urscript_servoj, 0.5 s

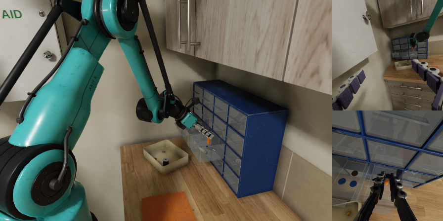R joints 39 46 151 -40 62 -118, 433 -689 204, 1 -74 -67, -100 0 -1, 12. L joints 21 35 161 86 90 91, 506 85 380, 35 -93 -7, -93 -36 2, 116. Torso joints 353. Camera -278 -336 625, 91 -21 -37, -24 -97 -3
servoj([0.6798, 0.8050, 2.6418, -0.7035, 1.0797, -2.0667]) # right
rq_move(228) # right
servoj([0.3647, 0.6123, 2.8098, 1.5015, 1.5733, 1.5852]) # left
rq_move(0) # left
set_torso([0.353])

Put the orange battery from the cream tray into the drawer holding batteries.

servoj([0.6994, 0.9476, 2.7089, -0.6975, 1.0734, -2.0896]) # right
rq_move(255) # right
